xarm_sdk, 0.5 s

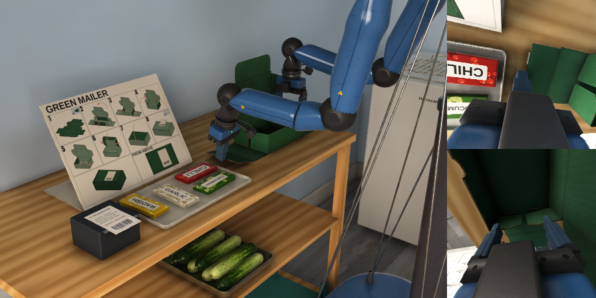R 500 -105 81, -1 0 -100, 100 -1 -1, 87. L 506 272 31, 26 -12 -96, -1 -99 12, 0. Base. Camera -523 1486 731, 59 -70 -39, -77 -64 0
right.set_servo_cartesian([500.5, -104.6, 81.5, -179.7, 0.3, 89.7])
right.set_gripper_position(789)
left.set_servo_cartesian([505.7, 272.5, 30.5, 172.7, -15.0, 1.5])
left.set_gripper_position(0)
base.move(0.0, 0.0, 0.0)

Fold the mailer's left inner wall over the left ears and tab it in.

right.set_servo_cartesian([500.0, -104.8, 70.0, -179.1, 0.0, 89.7])
right.set_gripper_position(794)
left.set_servo_cartesian([508.3, 256.9, 61.1, 143.2, -21.4, 14.7])
left.set_gripper_position(136)
base.move(-0.1, -0.1, 0.0)
